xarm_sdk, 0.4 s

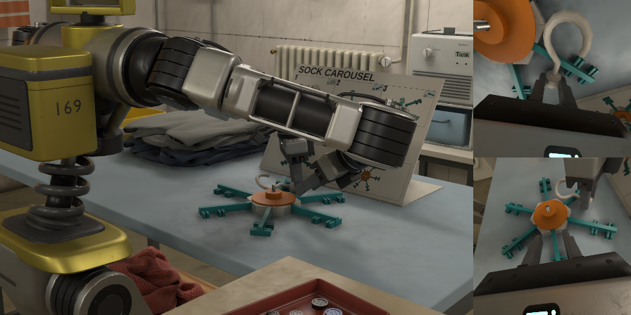R 416 -178 869, -2 76 -65, 100 3 0, 40. L 520 -67 822, 10 -8 -99, 65 76 0, 25. Base. Camera -566 -936 1269, 69 68 -26, 70 -71 0
right.set_servo_cartesian([416.0, -177.5, 868.6, 179.7, -49.8, 91.9])
right.set_gripper_position(307)
left.set_servo_cartesian([519.6, -66.5, 821.5, 179.8, 7.7, 139.6])
left.set_gripper_position(193)
base.move(0.0, 0.0, 0.0)

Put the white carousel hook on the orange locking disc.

left.set_servo_cartesian([509.1, -54.7, 874.7, 180.0, 5.3, 143.6])
left.set_gripper_position(0)
